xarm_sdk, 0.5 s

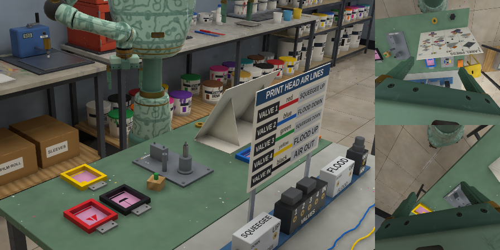R 370 -179 251, 0 0 -100, 0 100 0, 110. L 390 270 513, 1 0 -100, -25 97 0, 110. Base. Camera 2124 -396 830, -89 24 -39, 25 97 3
right.set_servo_cartesian([370.0, -178.7, 251.1, -180.0, 0.0, 180.0])
right.set_gripper_position(850)
left.set_servo_cartesian([389.8, 269.9, 513.1, -179.8, 0.3, -165.2])
left.set_gripper_position(850)
base.move(0.0, 0.0, 0.0)

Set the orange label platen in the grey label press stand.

right.set_servo_cartesian([370.5, -179.2, 250.7, -180.0, 0.0, 180.0])
left.set_servo_cartesian([390.7, 269.3, 513.0, -179.8, 0.2, -165.2])
base.move(58.8, -0.3, -3.5)
